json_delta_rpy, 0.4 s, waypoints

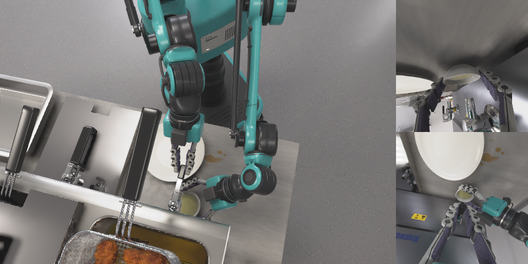R 515 -379 176, 36 -33 -87, 69 72 1, 17. L 586 -423 35, -23 -71 -67, 95 -31 -1, 83. Camera 703 -396 911, -31 12 -94, 51 86 -6

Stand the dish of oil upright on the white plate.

{"right": {"position": {"x": -1.6, "y": -4.3, "z": 3.1}, "rotation": {"roll": -1.1, "pitch": 0.0, "yaw": 1.0}, "grip": 0.30}, "left": {"position": {"x": -0.8, "y": -0.9, "z": 0.6}, "grip": 0.63}}
